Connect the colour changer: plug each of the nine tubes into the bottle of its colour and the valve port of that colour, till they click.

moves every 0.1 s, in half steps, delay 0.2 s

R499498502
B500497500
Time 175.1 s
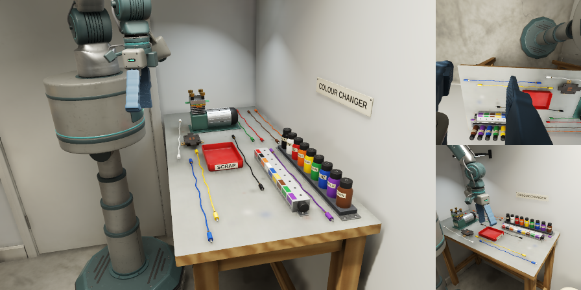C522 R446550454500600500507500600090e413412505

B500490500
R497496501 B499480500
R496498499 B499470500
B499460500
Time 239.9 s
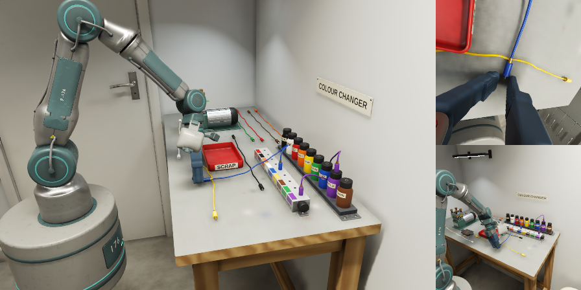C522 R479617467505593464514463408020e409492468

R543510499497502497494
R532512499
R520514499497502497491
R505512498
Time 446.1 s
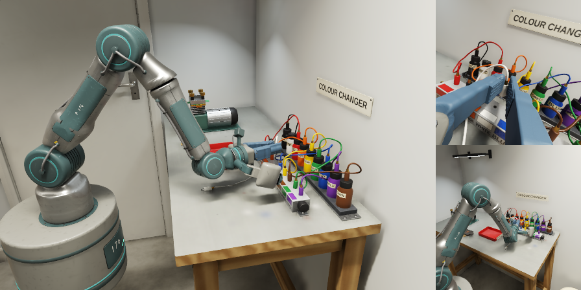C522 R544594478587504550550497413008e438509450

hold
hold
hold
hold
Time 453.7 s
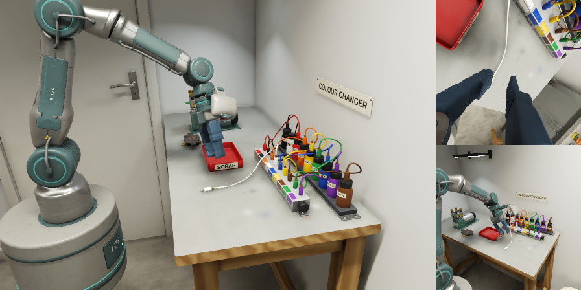C522 R495591460521593468549462422030e399489462

hold
R496498499
hold
hold
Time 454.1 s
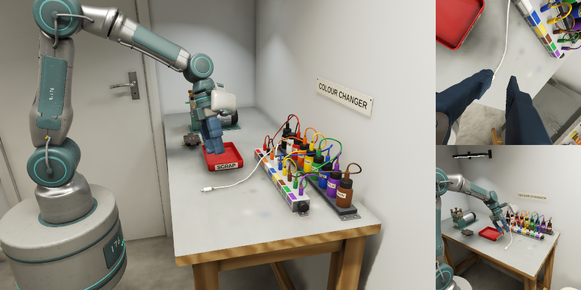C522 R495589460520593469549462421030e398488462

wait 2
R495506496500508500500
R490520492500516500500
R481546487500522500500
R475566482500524500500
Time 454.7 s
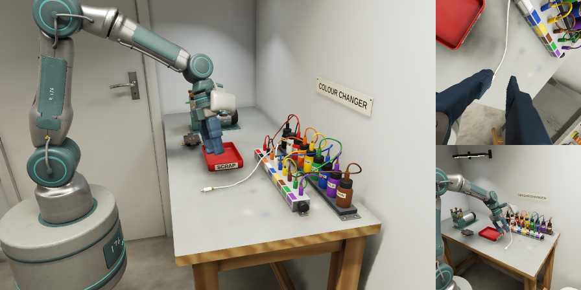C522 R495590460520593468548462421030e399489462

R471576479500526500500
R475568480500524500500
R481546487500520500500
R488522493500516500500
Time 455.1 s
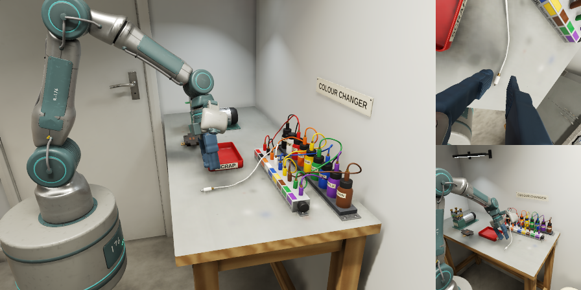C522 R491602457514593465534462414030e404490463

R494506498500510500500
hold
hold
hold
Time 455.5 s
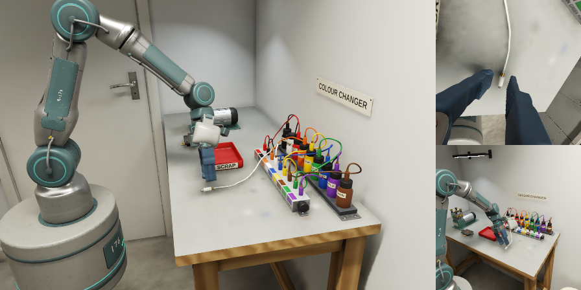C522 R488609455510593464523462410030e408491464

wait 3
R499510497500492500481
R498524495500488500500
R499530491500490500500
R502528490
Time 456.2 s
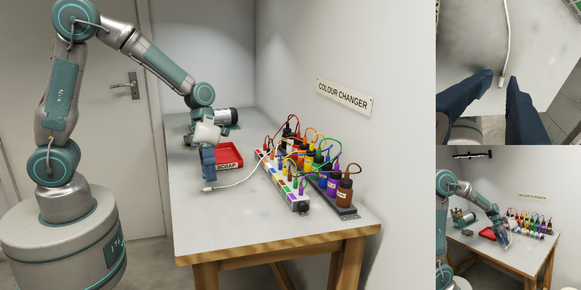C522 R489610455511593464526462411028e409492464

R501524492
R499518497
R498512499
R497510501501500498489
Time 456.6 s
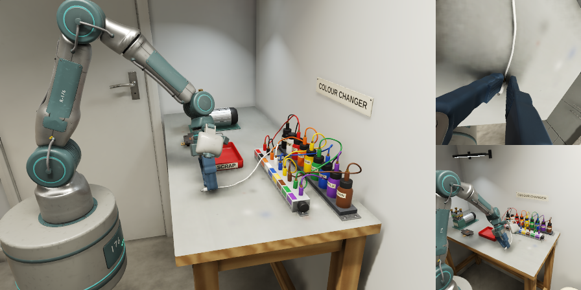C522 R489616453512593464529462412011e412493464

R498508499
R498510499
hold
hold
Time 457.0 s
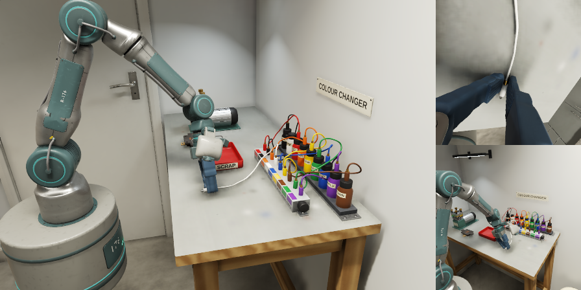C522 R489618453512593464528462412010e412493464

R498510499502500501500
hold
hold
R500486500504500495500
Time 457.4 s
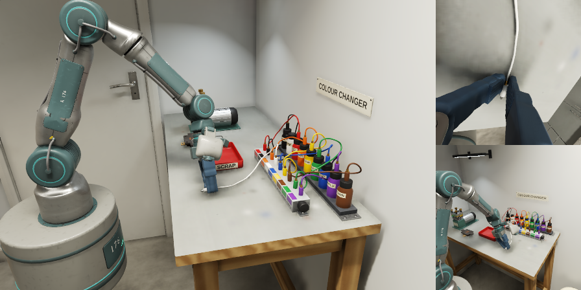C522 R489618453512593464529462412008e413493464

R506460502506498489500
R514426507512496472500
R523406513520492456500
R531394515524490447500
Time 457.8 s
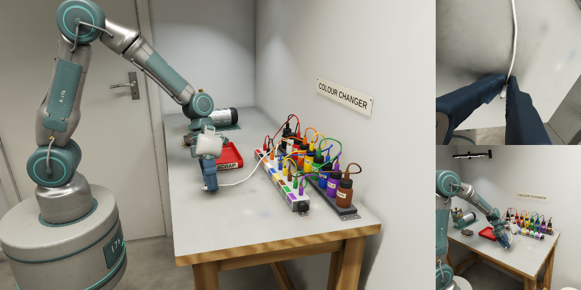C522 R490615454515593466528463411008e409492463

R541388517522490446500
R549382522521490448500
R555378524521488448500
R556378527520488450500
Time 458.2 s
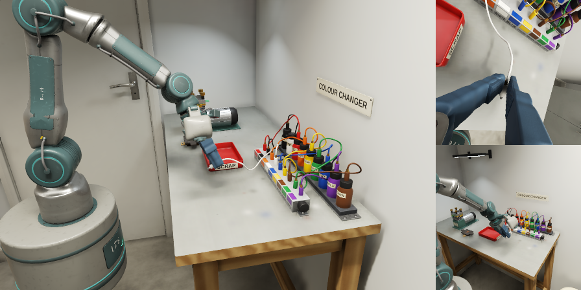C522 R498591457551584483521468408008e383486457

R560382533520488452500
R568388542518488456500
R575398551516486461500
R581414564515482465500
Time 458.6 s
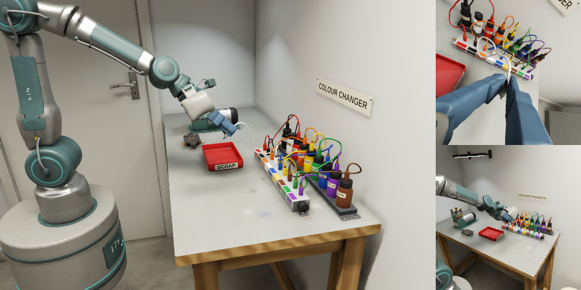C522 R508570462575566497519474405008e375485456

R587428572516480468500
R591444578515480471500
R591458582516480474500
R591474588515478476500
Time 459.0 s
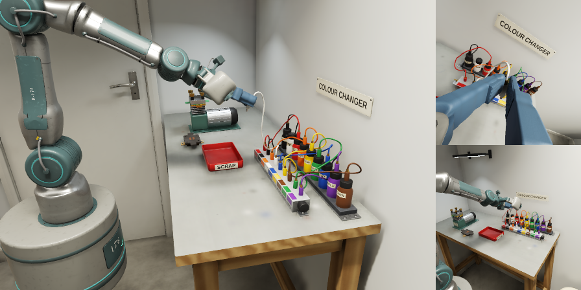C522 R528551477589543515525480405008e385486458

R591484590515476476500
R592496591516476478500
R589510588516476478500
R577532575515478482500
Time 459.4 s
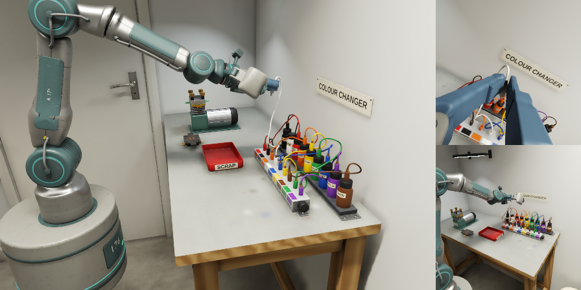C522 R547546495591525533537484408008e406491462

R560554558514482486500
R530580528516484491500
R508604503518484496500
R498614493520484499500
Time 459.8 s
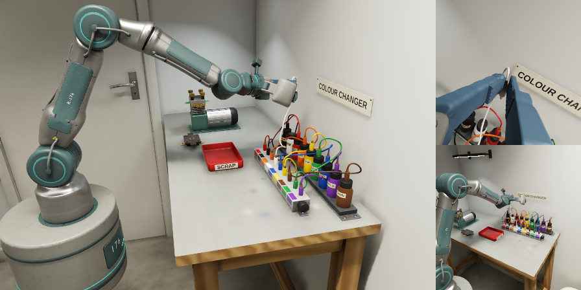C522 R562552508588513546548488413008e422498465

R503610499518486498500
R508586503511492498500
R507556505
R501524503
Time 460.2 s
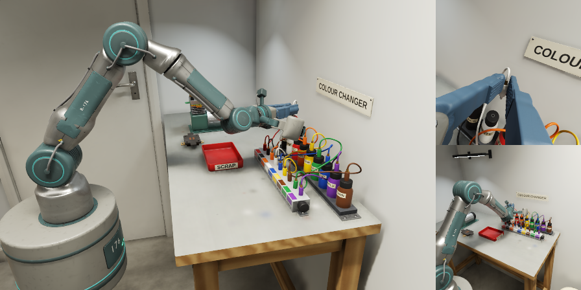C522 R563574509582504556557498418008e438509465

hold
hold
hold
hold
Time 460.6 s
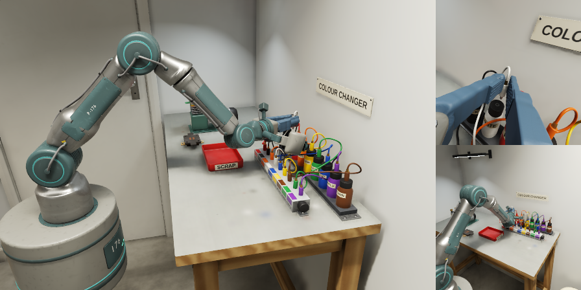C522 R565582510582502558558499418008e444514465

R498498499
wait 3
R497506501
R499516504
R499518504
R497512501
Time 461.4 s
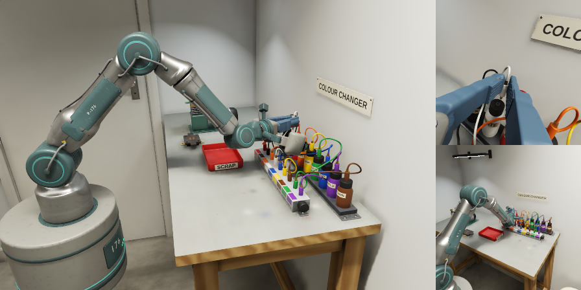C522 R565584510582502558558499418008e445515465

R496508499
R498508499
R498510499
R498512499
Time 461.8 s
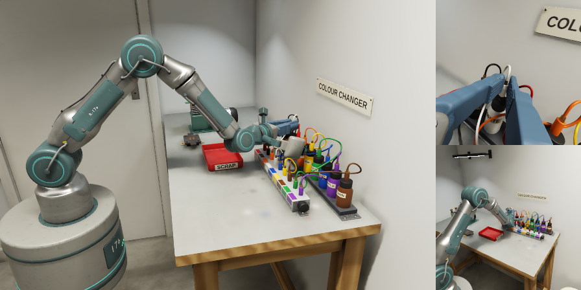C522 R564586511582502558558499418008e446516466

R498518499
R498520499
hold
R498518499
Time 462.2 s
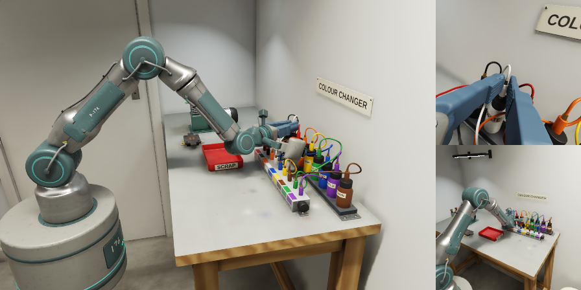C522 R565587511582501558558499418008e447517466

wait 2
R498526499
R498534499
R498540499
R498546499
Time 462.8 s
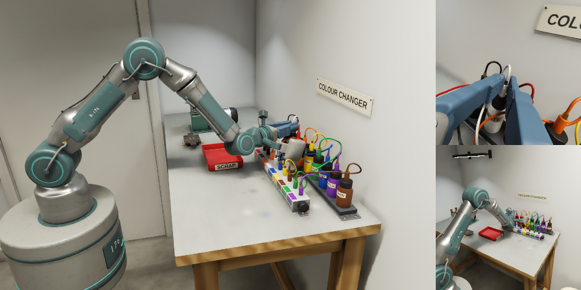C522 R565587511582500558558499418008e448518466

R500540500
R499538502
R499520502
R499502502
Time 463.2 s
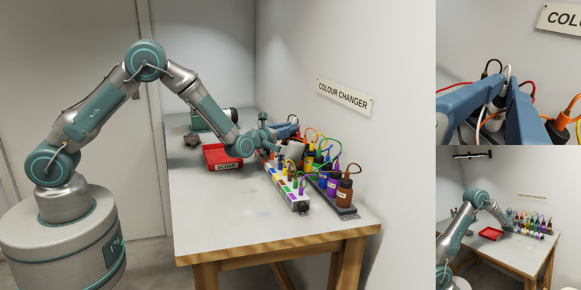C522 R564589511582499557557499418008e449519466

R498496499
R498492499
R498490499
hold
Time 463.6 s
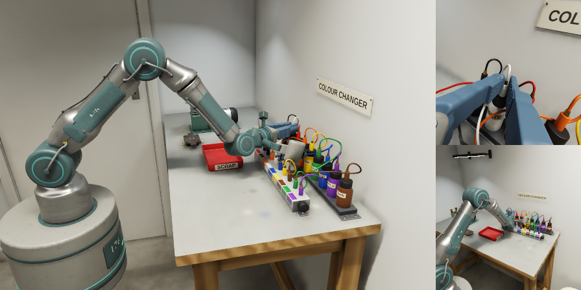C522 R565589511582502558558500418008e448518466

hold
R496496499
hold
hold
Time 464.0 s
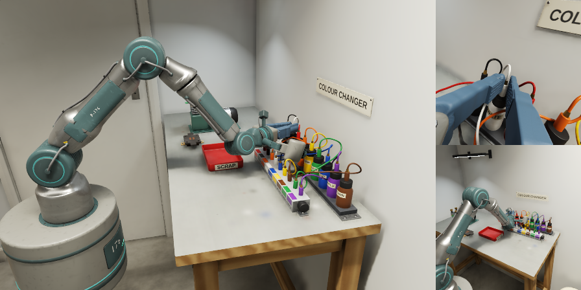C522 R565589511582503558558499418008e447517466

hold
R496496499500500500510
R496496499500500500507
hold
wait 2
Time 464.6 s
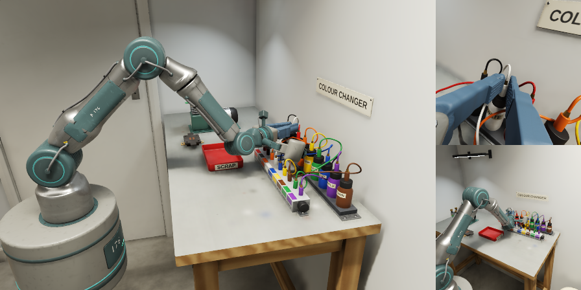C522 R565589511582502557557499418012e447517466

hold
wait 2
R485492488495500509500
R470488476487500519500
R444480456479500529500
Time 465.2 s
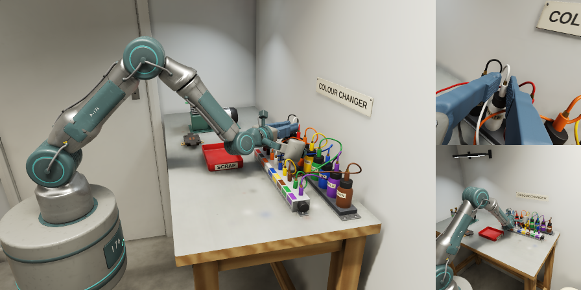C522 R564588511582503557557499418015e447517466

R426480446474500535500
R418474438474500537500
R417470440475500533535
R421460442479500529500
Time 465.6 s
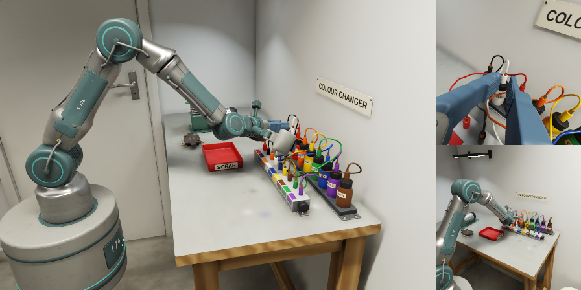C522 R552585502579528555558499418015e434505462

R424452445484500522500
R430442447491500514500
R432436452
R437432456
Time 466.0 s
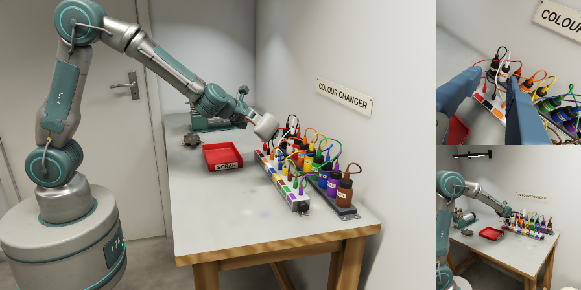C522 R537577490572548550557499418050e413493457

R442434462
R456448469
R471464481
R486482491
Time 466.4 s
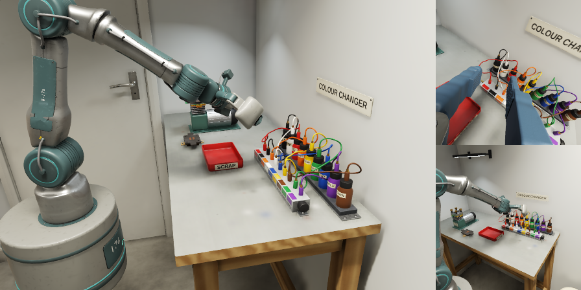C522 R523563481571549550557499418050e393487455

hold
R497496501
hold
hold
hold
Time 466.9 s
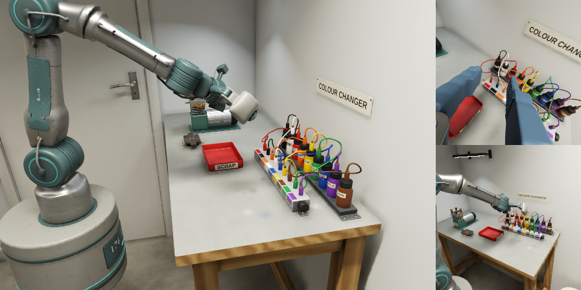C522 R522561480571550550558499418050e391487455

hold
R498498499
hold
hold
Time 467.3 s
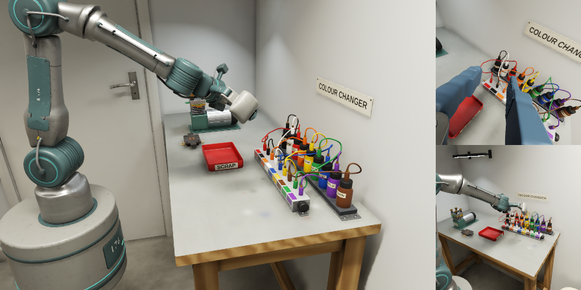C522 R522561480571550550558499418050e390487455

hold
hold
hold
hold
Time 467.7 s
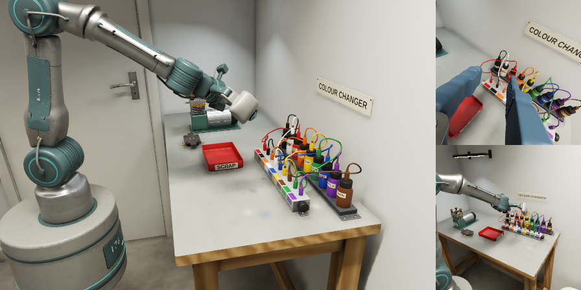C522 R522561480571550550558499418050e390487455

done
